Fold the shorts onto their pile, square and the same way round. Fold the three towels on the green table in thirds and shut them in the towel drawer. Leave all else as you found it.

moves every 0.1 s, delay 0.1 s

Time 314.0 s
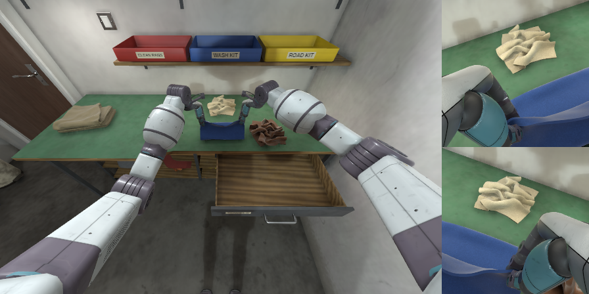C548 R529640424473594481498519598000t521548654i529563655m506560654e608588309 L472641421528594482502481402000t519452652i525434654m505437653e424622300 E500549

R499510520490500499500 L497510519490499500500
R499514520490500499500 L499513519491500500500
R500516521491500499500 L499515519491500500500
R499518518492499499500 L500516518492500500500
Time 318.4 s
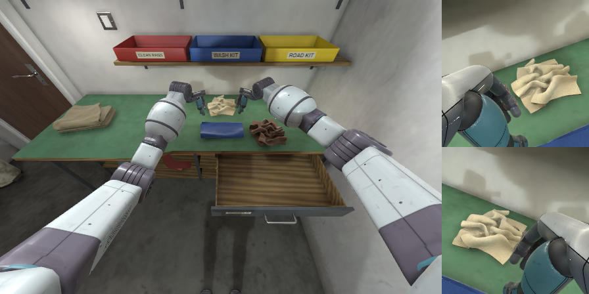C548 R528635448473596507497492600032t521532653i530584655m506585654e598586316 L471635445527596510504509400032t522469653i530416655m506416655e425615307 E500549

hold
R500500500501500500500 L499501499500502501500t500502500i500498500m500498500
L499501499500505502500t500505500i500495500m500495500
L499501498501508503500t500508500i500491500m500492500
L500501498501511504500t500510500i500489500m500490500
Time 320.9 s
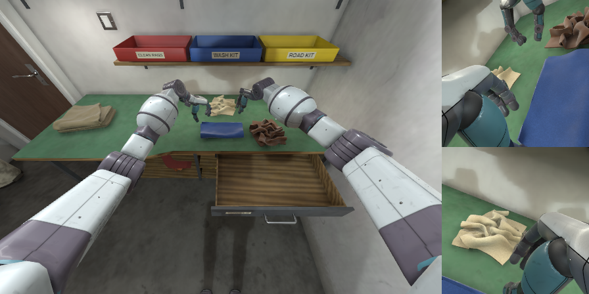C548 R528635448473596508497491600032t521532653i530584655m506585654e598586315 L471641436505600505424507435062t521483653i530401655m506401655e417606312 E500549

L500504495500512499500
L500504494499512500500
L500503494499512500500
L501505494500512500500
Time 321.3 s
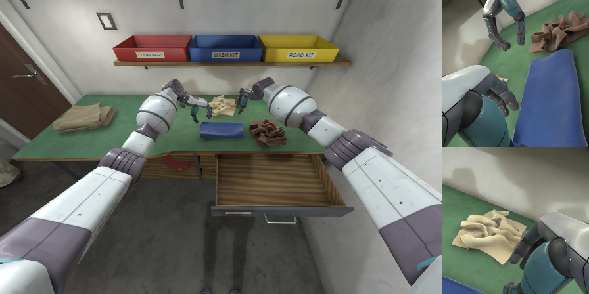C548 R528635448473596508497491600032t521532653i530584655m506585654e598586315 L471643433506600504414507450062t521483653i530401655m506401655e418603313 E500549

L501506494500512500500
L501506495500512500500
L501506495499512500500
L501506494499512500500
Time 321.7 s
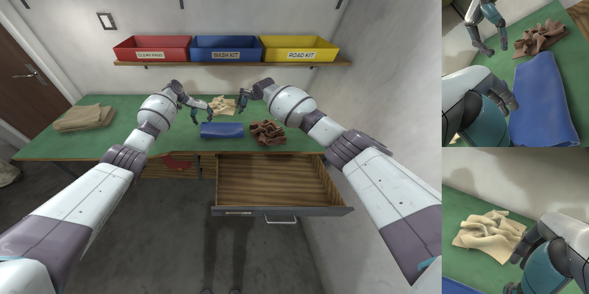C548 R528635448473596508497491600032t521532653i530584655m506585654e598586315 L471645431507600503406507466062t521483653i530401655m506401655e420601315 E500549

L500508494499512500500
L500509494500512500500
L501511495500512500500
L501512494500511500500
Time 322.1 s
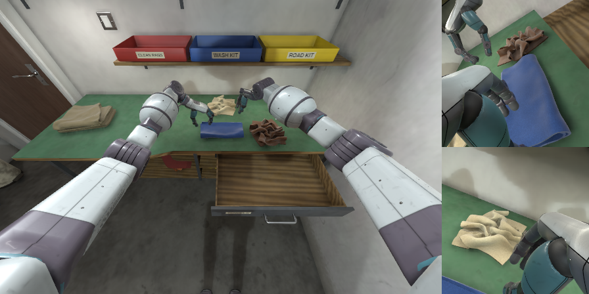C548 R528635448473596508497491600032t521532653i530584655m506585654e598586315 L471649428507600501402507483062t521483653i530401655m506401655e423598318 E500549

L501508496499507500500
hold
hold
hold
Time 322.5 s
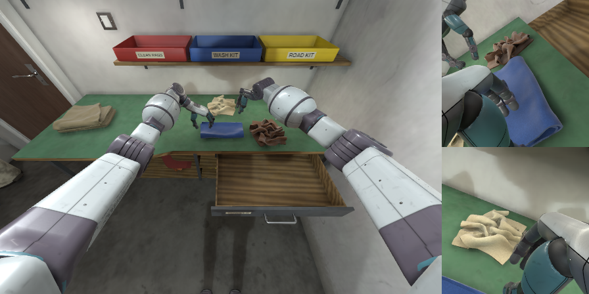C548 R528635448473596508497491600032t521532653i530584655m506585654e598586315 L472652427508600500400508494062t521483653i530401655m506401655e426595320 E500549

L500509499500502501500
L500516499500504501500
L501518499
L501513500501502500500
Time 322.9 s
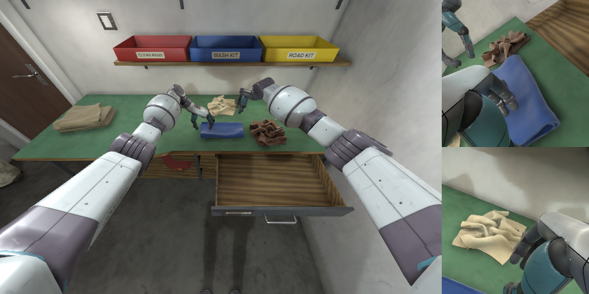C548 R528635448473596508497491600032t521532653i530584655m506585654e598586316 L472655427507600500400507496062t521483653i530401655m506401655e429594321 E500549

L500507500
L499502500500500500500m500499500
hold
hold
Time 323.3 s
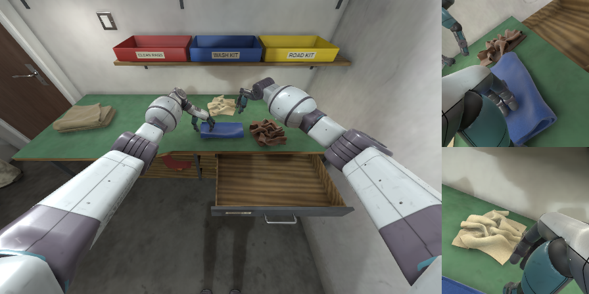C548 R528635448473596508497491600032t521532653i530584655m506585654e598586316 L472659427507600500400507498062t521484653i530401655m506401655e430593321 E500549

hold
L500502500
L500503500
Lm501500500
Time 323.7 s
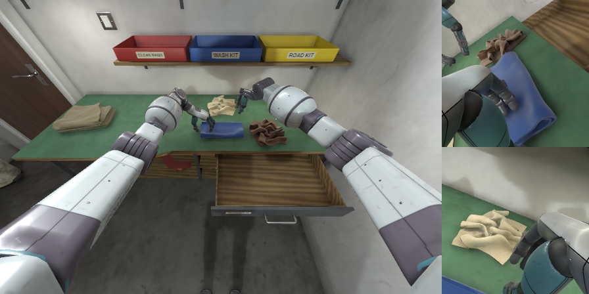C548 R528635448473596508497491600032t521532653i530584655m506585654e598586315 L472659427507600500400507498063t521484653i530400655m506401655e430593321 E500549

Li500501500
L500503500
hold
hold
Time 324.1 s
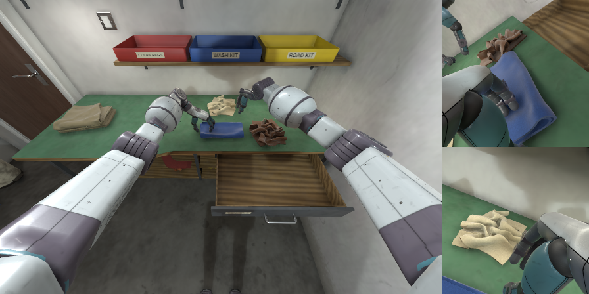C548 R528635448473596508497491600032t521532653i530584655m506585654e598586316 L472659427507600500400507498063t521484653i530401655m506401654e430593322 E500549

L500503500
hold
hold
L500504500m500499500
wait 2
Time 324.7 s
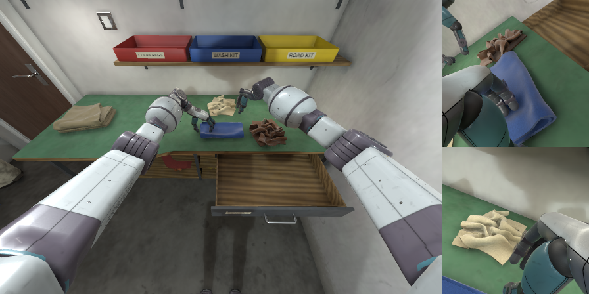C548 R528635448473596508497491600032t521532653i530584655m506585654e598586316 L472660427508600500400508498063t521484653i530401655m506401654e431593322 E500549

hold
L500503500500500499500
L499503499500500497500
L499504500m499499501
L500504500
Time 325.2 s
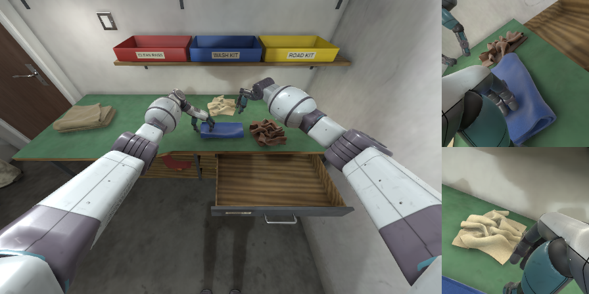C548 R528635448473596508497491600032t521532653i530584655m506585654e598586316 L472660427511599501401511498063t521484653i530401655m506401654e430594321 E500549

hold
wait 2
L501504500t500496500i500503500m500503500
L502504500500500499500t500493500i500507500m500507500
L503504500t500489500i500510500m500510500
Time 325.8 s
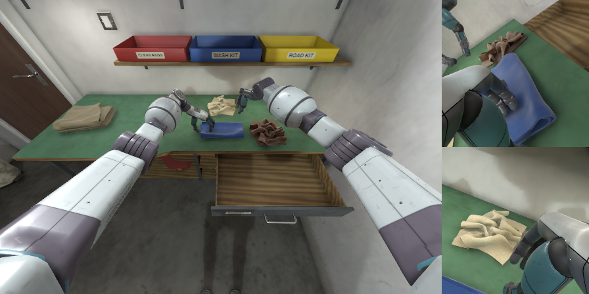C548 R528635448473596508497491600032t521532653i530584655m506585654e598586316 L472660427510599501401510498062t521484653i530401655m505401654e430593322 E500549

L503504500499500499500t500488500i500512500m500512500
L504504500499500499500t500489500i500512500m500512500
L503504500500500498500t500490500i500506500m500506500
L502504500t500497500i500506500m500506500
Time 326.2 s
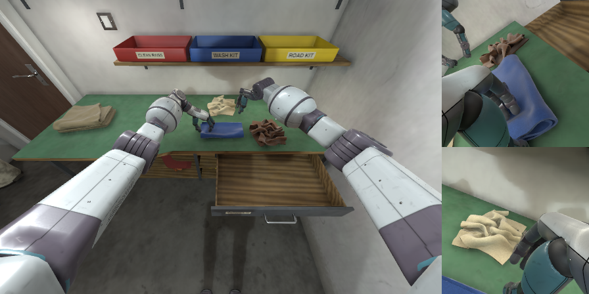C548 R528635448473596508497491600032t521532653i530584655m506585654e598586316 L473660427512599500401512498042t521473653i530412655m505411655e431593322 E500549

L501504500500499499500t500496500
L502504500500499498500t501494499i500506499m500503499
L502504500t502482496i500513497m501507498
L503504500499500498500t503473493i500518495m501510497
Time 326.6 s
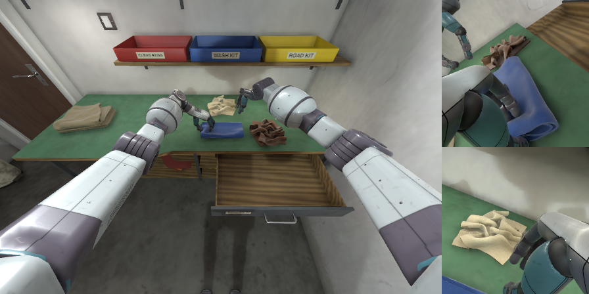C548 R528635448473596508497491600032t521532653i530584655m506585654e598586316 L474659427515599501401515498035t521471654i530416655m505415655e431594322 E500549

L503503500499500498500t502481495i500513496m500508498
L501503499t500493498i500508498
Lt500501501i500504500
L499503499500500500500t500504501i500502500m500501500
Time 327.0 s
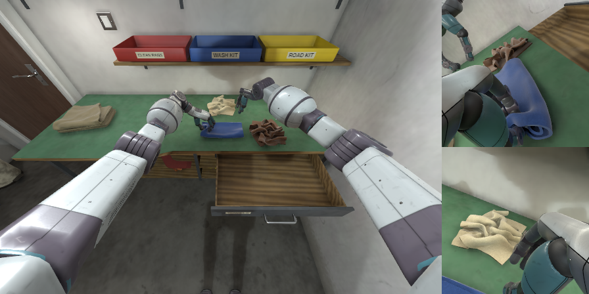C548 R528635448473596508497491600032t521532653i530584655m506585654e598586315 L476660427517599500402517498011t522454650i530424653m506421653e432593322 E500549

L499504500t500504502
Lt500504502i500501500m500501501
Lt500503501
Lt500503501
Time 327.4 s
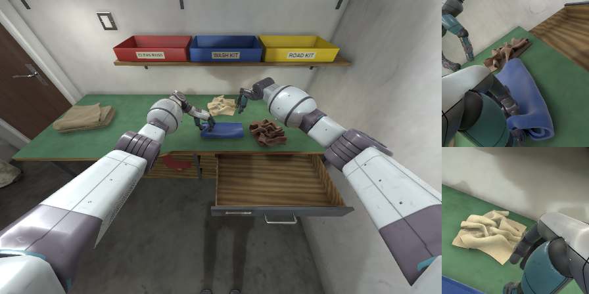C548 R528635448473596508497491600032t521532653i530584655m506585654e598586316 L476660427518598501402518498015t522459652i530424654m506422653e432593322 E500549

Lm500501500
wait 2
Li500500501
Lt499500500i500501500
L499504499500500500500t500491498i500507498m500504499
L500504499500500499500t502479493i500514495m500508497
L501504500t503470488i499520492m501511496
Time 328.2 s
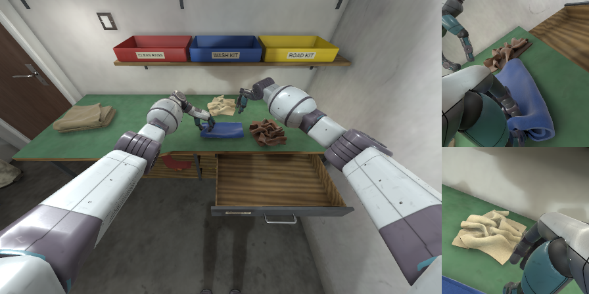C548 R528635448473596508497491600032t521532653i530584655m506585654e598586316 L476660427518598501402518498015t522460652i530425654m506423654e432594322 E500549

L501503500499500499500t503473489i499520492m501511496
L501503499499500498500
L502503499500500498500
L502503500i500520492m500509497
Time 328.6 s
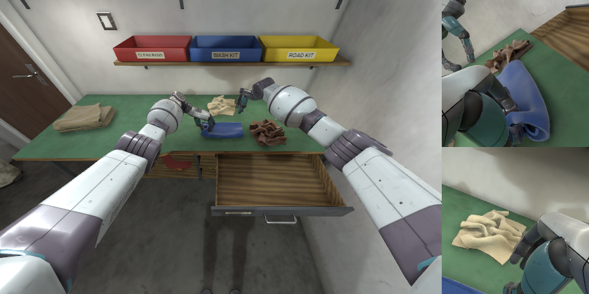C548 R528635448473596508497491600032t521532653i530584655m506585654e598586316 L477660427520598501402520498005t522452650i529427653m506427653e433593322 E500549

L502503500500500499500t503476490
hold
Li501521492m501509496
hold
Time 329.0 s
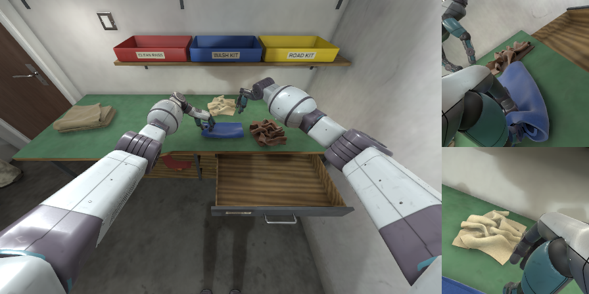C548 R528635448473596508497491600032t521532653i530584655m506585654e598586316 L478660427522598501402522498004t521452650i528427654m506428653e433593322 E500549

L501504499t504475490
L501504499
Lm500510497
hold
Li499521491m500510496
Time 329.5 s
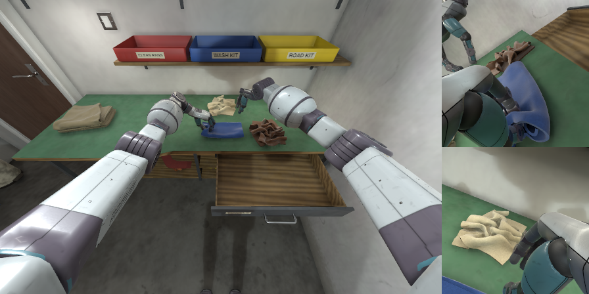C548 R528635448473596508497491600032t521532653i530584655m506585654e598586316 L478660427522598501402522498004t522452651i530428654m506428654e433593322 E500549

Lt503474489i499522491
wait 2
L501500498
L502495498
L502490499t502473489
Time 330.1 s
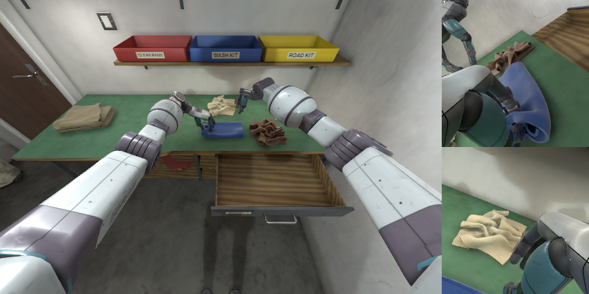C548 R528635448473596508497491600032t521532653i530584655m506585654e598586315 L478659427522598501402522498003t523452651i532429654m506429654e433594322 E500549

L503484500m501510496
L504482500499501498500
L504482500499501497500
L505483500500500497500i496523491
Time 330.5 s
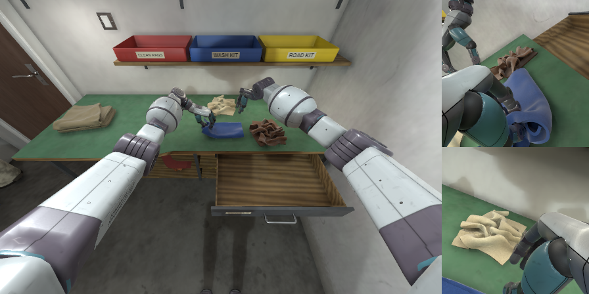C548 R528634448473596508497491600032t521532653i530584655m506585654e598586316 L479652427523597500403523498003t524452651i533428654m506430654e431595321 E500549

L505484500500500498500
L505485500500501498500t502473488
L505486501500501497500t504472488i501523490m500510495
L505491500
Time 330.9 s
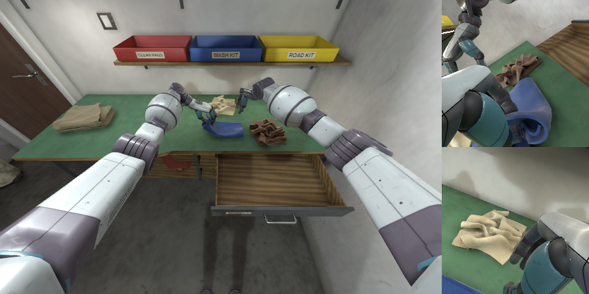C548 R528635448473596508497491600032t521532653i530584655m506585654e598586315 L482645427526596500404526499003t521452651i527429655m506430654e431595321 E500549

L503494500499500499500
L502496500
hold
hold
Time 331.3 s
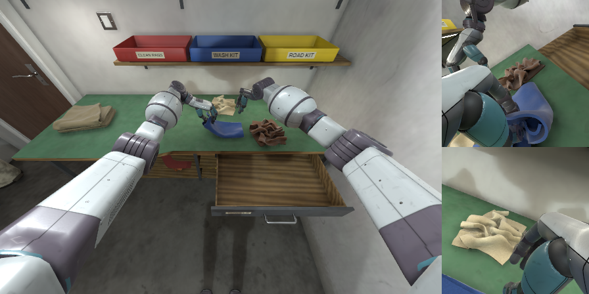C548 R528635448473596508497491600032t521532653i530584655m506585654e598586315 L483643427528596500404528499003t522452651i529429655m506430654e431594321 E500549

hold
L504493500500499499500
L508485500500498499500
L513477499500497500500
L515473499501496500500
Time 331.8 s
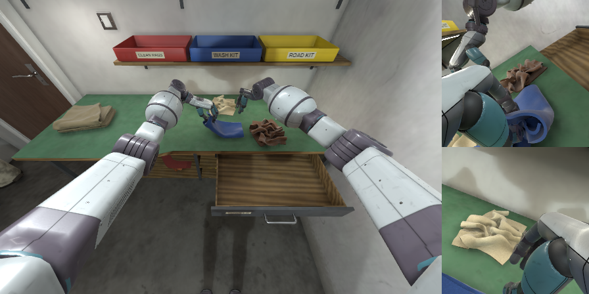C548 R528635448473596508497491600032t521532653i530584655m506585654e598586315 L485640427528596500404528497003t522452651i529429655m506430654e431595321 E500549

L517471499501496499500
L516471498500496499500
L515473498500495499500i500523490
L513475498500495499500
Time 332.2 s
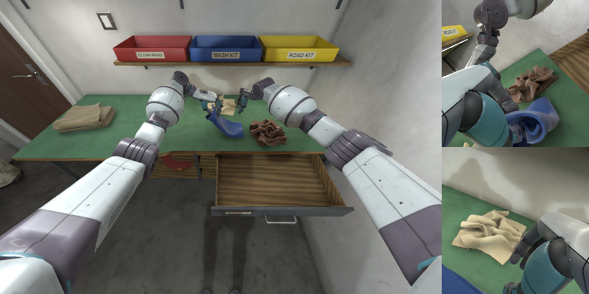C548 R528635448473596508497491600032t521532653i530584655m506585654e598586315 L491628426528596502404528492003t521452651i529429655m506430654e430598319 E500549

L512476498500494499500e495505496
L512475498500492499500
L511475496500490499500m501509496
L510475495500489499500
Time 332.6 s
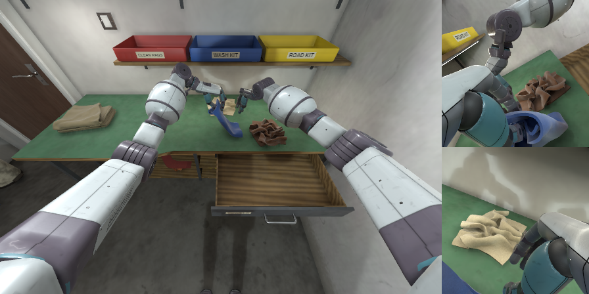C548 R528635448473596508497491600032t521532653i530584655m506585654e598586315 L497617425529596505406529483001t523452652i533429655m506431653e429600318 E500549

L509476494501488500500
L509477494501488500500t503471488e487505494
L509478493500489499500e482500496
L508481493500489499500e486501496
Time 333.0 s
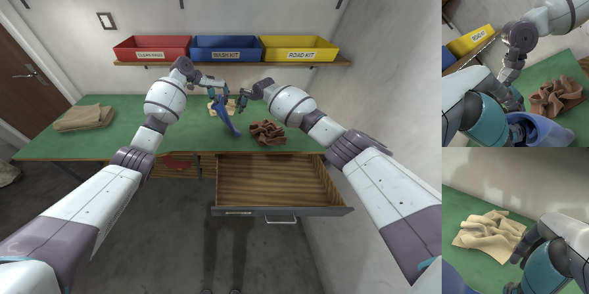C548 R528635448473596508497491600032t521532653i530584655m506585654e598586315 L501607423527596511410529467001t522452652i533429655m506431653e425604315 E500549

L508486492500489499500i496523490
L508488492500489500500m500510495
L507492491500489500500
L507494490500489500500t503471487
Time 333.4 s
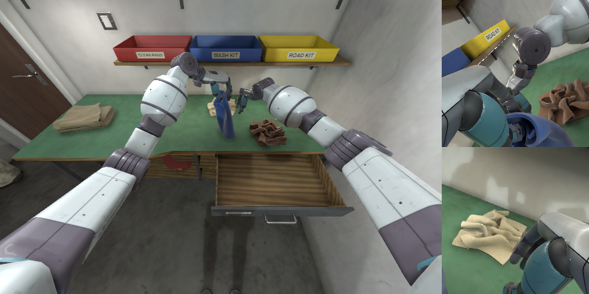C548 R528635448473596508497491600032t521532653i530584655m506585654e598586315 L504600420525596515417529452001t522451652i534430655m506431654e421605313 E500549

L506497489500489500500
L506496489500489500500
L506497488500489500500
L507497487500489500500
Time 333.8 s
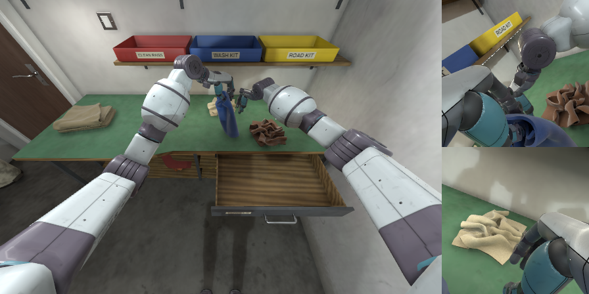C548 R528635448473596508497491600032t521532653i530584655m506585654e598586315 L507598416523596518426529439000t522451652i535430655m505431654e420610310 E500549

L506498486500489500500
L506497485500489500500
L506498484499489501500
L506498484499489501500
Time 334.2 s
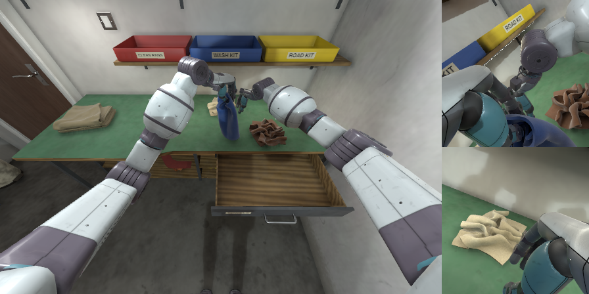C548 R528635448473596508497491600032t521532653i530584655m506585654e598586315 L509597410520596522437529428000t521451652i535430655m505431654e421614306 E500549

L505498484500489501500
L505499483500489501500
L506499482500489501500
L507499482500489500500m502511495
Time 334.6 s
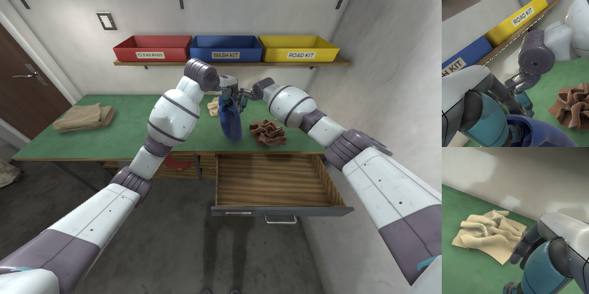C548 R528635448473596508497491600032t521532653i530584655m506585654e598586315 L511596403515596524450528418000t520451652i535431655m505431654e423618303 E500549

L507500481499488500500e501503499
L507500479499488501500e494496503
L506501477499489501500e498499501
L508501474499489501500e508505496
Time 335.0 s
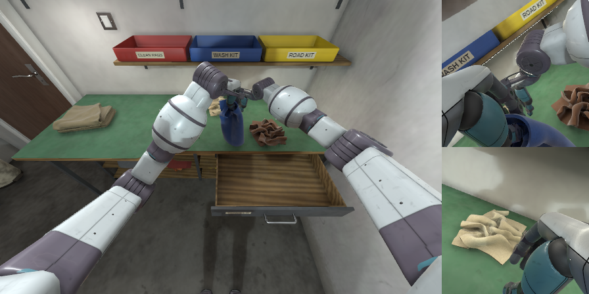C548 R528635448473596508497491600032t521532653i530584655m506585654e598586315 L513596395511596526465528411000t520451652i535431654m506430654e423620302 E500549

L509503472499489501500e512508495
L509502472499489501500e506502499
L508505474499489501500i494521491e500497504
L506505478499489501500m500512495e503497504
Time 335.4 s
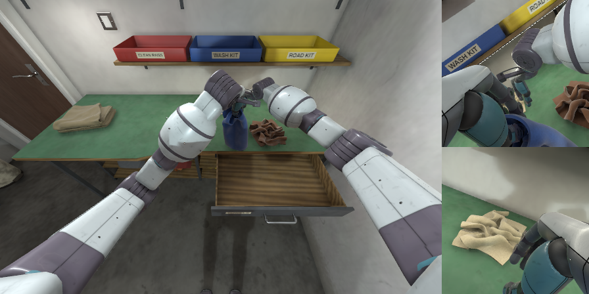C548 R528635448473596508497491600032t521532653i530584655m506585654e598586316 L517597384507596526480527406000t519451652i535432654m507430654e426622301 E500549

L505507484499490501500e506499503
L505509488499491501500i499522490e505499502
L503517492499493501500t509470487e502503497
L502525494499496500500e499509491
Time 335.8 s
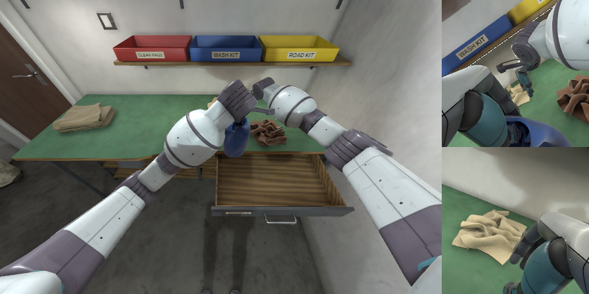C548 R528635448473596508497491600032t521532653i530584655m506585654e598586315 L519600376502596527494527404000t516451651i528432654m505430654e428621302 E500549

L501530496499498500500
L501529497500498501500
L501523499500498501500
L501517499500499500500
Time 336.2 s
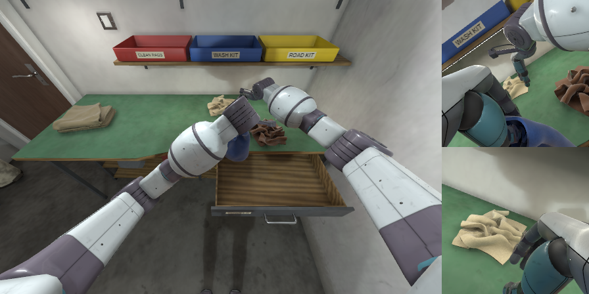C548 R528635448473596508497491600032t521532653i530584655m506585654e598586315 L519611374501597526499526403000t515451651i528432654m505430654e427626297 E500549

L500509500
L500503500
L500500500
hold
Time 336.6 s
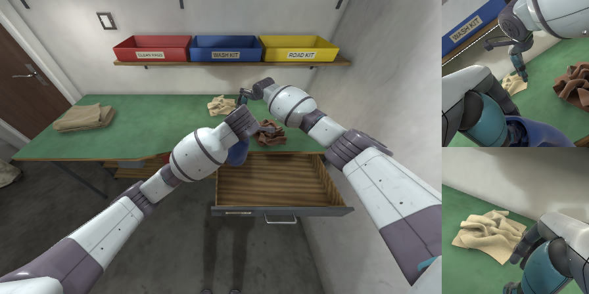C548 R528635448473596508497491600032t521532653i530584655m506585654e598586315 L519616374500597526500526403000t515451651i528432654m505430654e426628295 E500549

hold
hold
hold
hold
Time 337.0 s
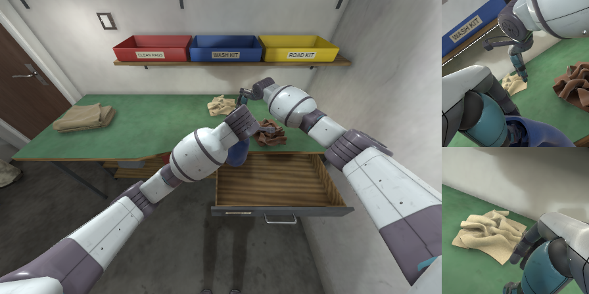C548 R528635448473596508497491600032t521532653i530584655m506585654e598586315 L519616374500597526499526403000t515451651i528432654m505430654e426628295 E500549

hold
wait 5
L500504506
L500509512
L499515516501499500500
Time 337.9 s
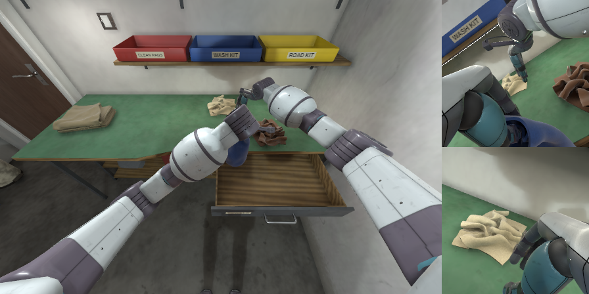C548 R528635448473596508497491600032t521532653i530584655m506585654e598586315 L519617375500597526499526403000t515451651i528432654m505430654e426628295 E500549

L499519515e495501497
L500523509502500500500
L500524503
L500526496502500500500
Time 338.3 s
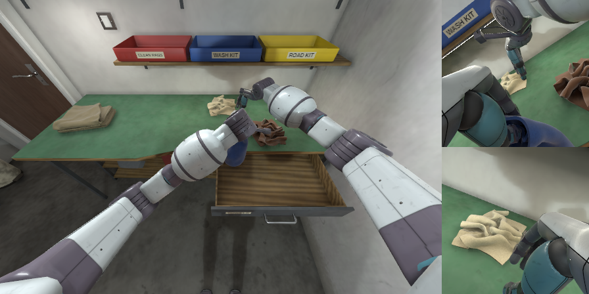C548 R528635448473596508497491600032t521532653i530584655m506585654e598586315 L519624381500596527500527404000t515451651i528432654m505430655e425629293 E500549

L499523493
L500518487
L500514481e492508487
L500511474e492509486
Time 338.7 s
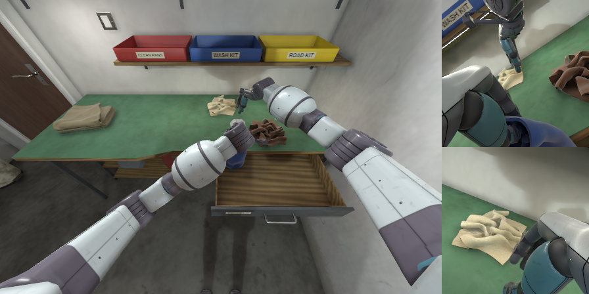C548 R528635448473596508497491600032t521532653i530584655m506585654e598586315 L519634378500596529500529404000t515451651i528432654m505430655e423633288 E500549

L500510471e493510485
L500511472e494510484
L500513475e495509485
L500514477499500500500e496508486
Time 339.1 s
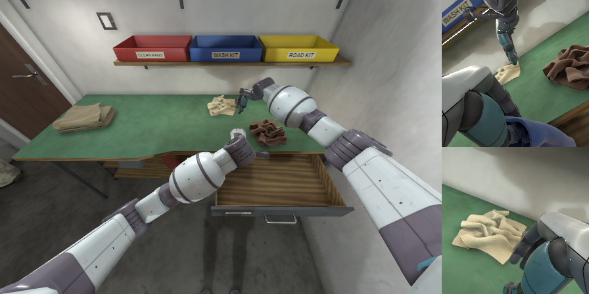C548 R528635448473596508497491600032t521532653i530584655m506585654e598586315 L519639367500596529500529404000t515451651i528432654m505430655e420637281 E500549

L501515477498500500500e496509486
L501515478498500500500e497508486
L500517478498500500500e497508485
L500516479498500500500e496507486
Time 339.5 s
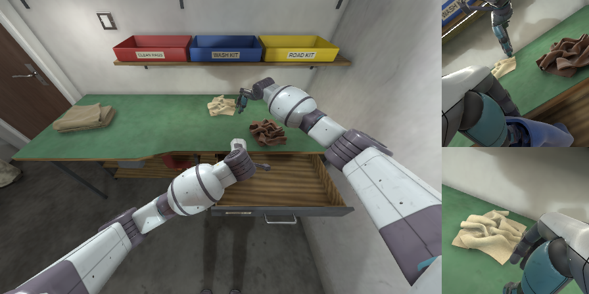C548 R528635448473596508497491600032t521532653i530584655m506585654e598586315 L519645357500596527500527404000t515451651i528432654m505430655e418641275 E500549

L500517480497500500500
L500518481497500501500
L500519480496500501500
L500518481496500500500
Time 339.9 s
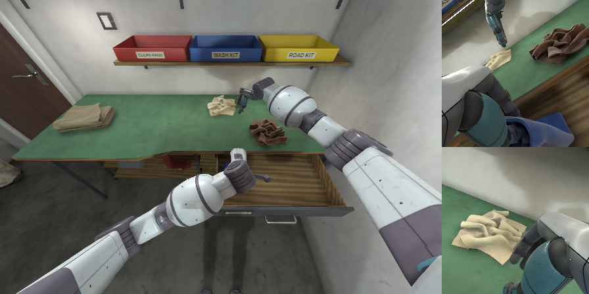C548 R528635448473596508497491600032t521532653i530584655m506585654e598586315 L519652348500597524500524403000t515451651i528432654m505430655e417644269 E500549

L500518481496500500500
L500519482497500500500e496504488
L500520482496500500500e496504489
L500521483496500500500e497504488
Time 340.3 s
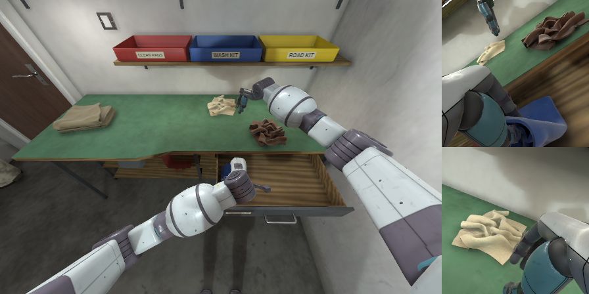C548 R528635448473596508497491600032t521532653i530584655m506585654e598586315 L519660340500598519500519402000t515451651i528432654m505430654e416646263 E500549

L501521484496500500500e498505487
L500521485496500500500e498504488
L500522487495500500500e498504489
L500521489495500500500e498503490
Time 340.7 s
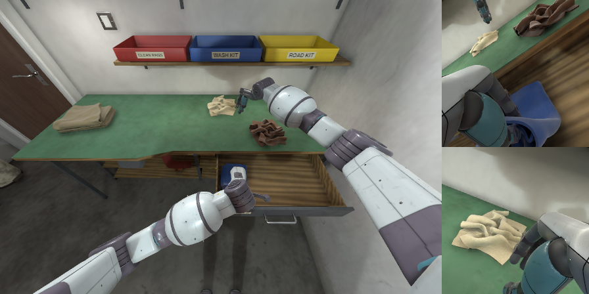C548 R528635448473596508497491600032t521532653i530584655m506585654e598586315 L519669333500599514500514401000t515452651i528432654m505430654e414648258 E500549

L500519491496500500500e499503492
L500514494497500500500e499502495
L500511496
L500505498499500500500
